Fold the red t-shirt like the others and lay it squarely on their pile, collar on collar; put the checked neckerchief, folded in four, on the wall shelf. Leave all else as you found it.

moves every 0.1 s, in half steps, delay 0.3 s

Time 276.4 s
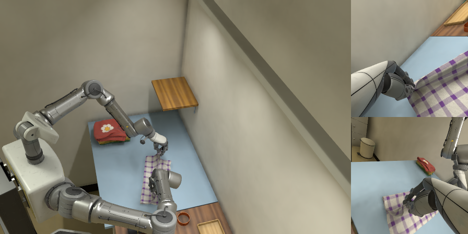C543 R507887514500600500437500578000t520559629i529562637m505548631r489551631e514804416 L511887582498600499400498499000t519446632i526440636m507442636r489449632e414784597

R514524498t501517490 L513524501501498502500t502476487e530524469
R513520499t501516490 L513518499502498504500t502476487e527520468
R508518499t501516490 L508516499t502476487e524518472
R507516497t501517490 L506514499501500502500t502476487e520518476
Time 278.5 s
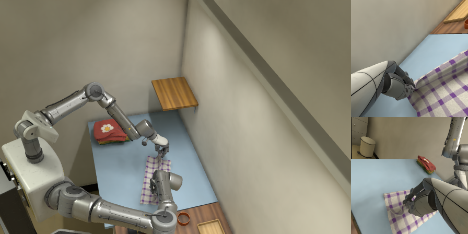C543 R507888514500600500437500578000t520559629i529562637m505548631r489551631e514805416 L511888581497600501400497499000t519446632i526440636m507441636r489449632e415788597

R450486501t501516490 L450486501499502498500t502476487
R446488502t501517490 L444486503499504498500t502476487
R442488502t501517490 L443488504500506500500t502476487
R443490504t501517490 L443490504500506500500t502476486
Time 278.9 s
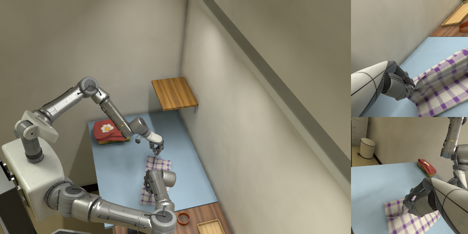C543 R497884514500600500437500578000t520559629i529562637m505548631r489551631e514802415 L501884582500600500400500499000t519446632i526440636m507441636r489449632e404787607

R449492503t501516490 L449492503500506500500t502476486
R459494501t501517490 L460494503t502476486
Rt501517490 Lt502476487
R497502499t501517490 L499498498t502476487e510492493
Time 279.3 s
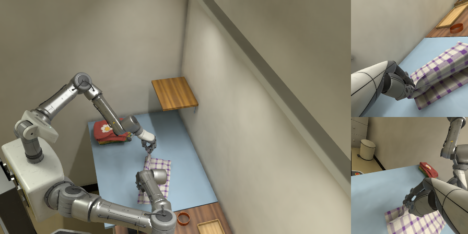C543 R488882515500600500437500578000t520559629i529562637m505548631r489551631e514801415 L491882582501600500400501503000t519446632i526440636m507441636r489449632e396786612

R517508499t501516490 L519504498500498500500t502476487
R531512497t501517490 L534510498500496500500t502476487
R542516496t501517490 L542516496500496500500t502476486
R546518495t501517490 L547518497500494500500t502476486
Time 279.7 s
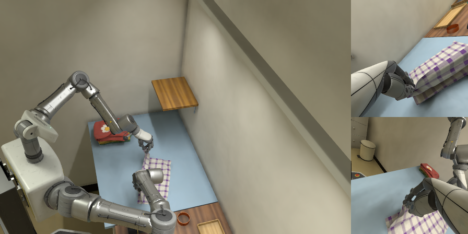C543 R486883515500600500437500578000t520559629i529562637m505548631r489551631e514802415 L490882582500600500400500503000t519446632i526440636m507441636r489449632e394786613

R544518496t501517490 L545518497502494499500t502476487
R542518496t501517490 L542518496502496499500t502476487
R536518497t501517490 L536516497t502476487
R527518497t501517490 L530516500501498502500t502476487
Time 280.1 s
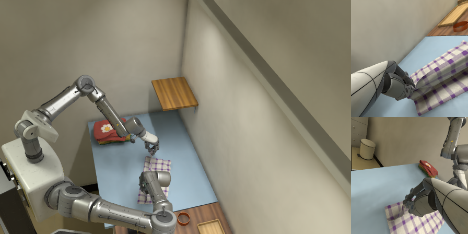C543 R496887514499600500437500578000t520559629i529562637m505548631r489551631e514804415 L500887582499600500400499500000t519446632i526440636m507441636r489449632e403789608

R523518498t501517490 L526518499t502476487
R522518499t501516490 L523518498501500502500t502476487
R519518498t501516490 L520520500502500504500t502476487
R519518498t501517490e503506512 L520516500502498504500t502476487
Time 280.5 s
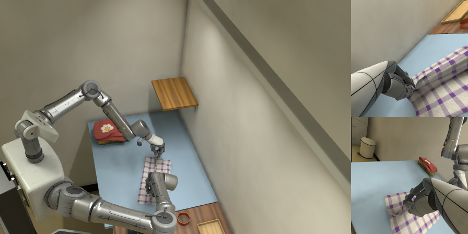C543 R503891514499600500437500578000t520559629i529562637m505548631r489551631e514806416 L507891581498600499400498499000t519446632i526440636m507441636r489449632e410792602

R516516497t501517490e503508512 L517516499502498504500t502476487e536502462
R513514499t501517490 L515516500501500502500t502476487e532502464
R508514499t501516490 L513514499501500502500t502476487e528510470
R508514499t501516490 L509512500t502476487e522514477
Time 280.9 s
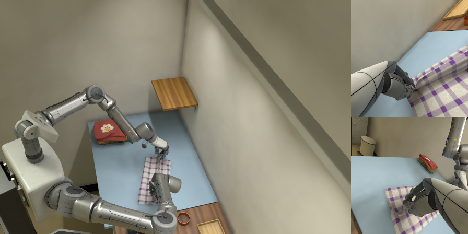C543 R508895513500600500437500578000t520559629i529562637m505548631r489551631e514808417 L512895581495600500400495498000t519446632i526440636m507441636r489449632e417792595

R504508500t501517490 L503508501t502476487e517512484
Rt501517490 Lt502476487e507508492
R497498499t501517490 Lt502476487
Rt501516490 L496498500500500500500t502476487
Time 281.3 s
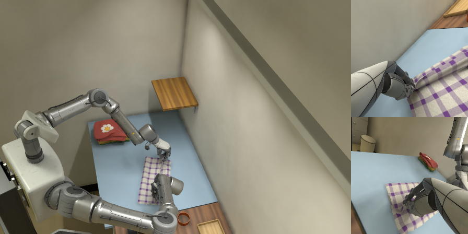C543 R510899513500600500437500578000t520559629i529562637m505548631r489551631e515810418 L515898581493600499400493498000t519446632i526440636m507441636r489449632e421793592

Rt501516490 Lt502476487
Rt501517490 Lt502476487
Rt501517490 Lt502476487
Rt501517490 Lt502476487
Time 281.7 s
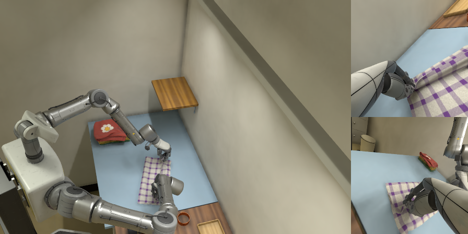C543 R510899513500600500437500578000t520559629i529562637m505548631r489551631e515810418 L515898581493600499400493499000t519446632i526440636m507441636r489449632e421794591

Rt501516490 Lt502476487
R500500500t501517490 L498500501501500502500t502476487e510506489
R502504499t501517490 L503504501501500506500t502476487e518506477
R504508498t501517490 L504508500501498506500t502476487
R505508498t501516490 L505508498501500508500t502476487
